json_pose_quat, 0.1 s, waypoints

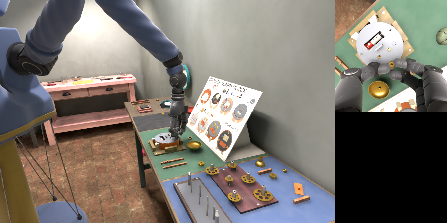R 137 -888 851, -2 5 -100, 99 -13 -2, 1, tips 0 -14 160, 15 14 161, -15 6 158. Base. Camera -760 -1134 1281, 90 29 -32, 29 -96 -6
{"arm": {"position": [0.137, -0.888, 0.851], "rotation": [0.024, -0.751, -0.659, -0.010], "gripper": 0.001, "thumb": [0.000, -0.014, 0.160], "index": [0.015, 0.014, 0.161], "middle": [-0.015, 0.006, 0.158]}, "base": [0.000, 0.000, 0.000]}

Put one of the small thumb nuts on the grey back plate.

{"arm": {"position": [0.132, -0.884, 0.851], "rotation": [0.026, -0.949, -0.313, -0.001], "gripper": 0.000, "thumb": [0.000, -0.008, 0.156], "index": [0.015, 0.005, 0.155], "middle": [-0.015, 0.007, 0.158]}}
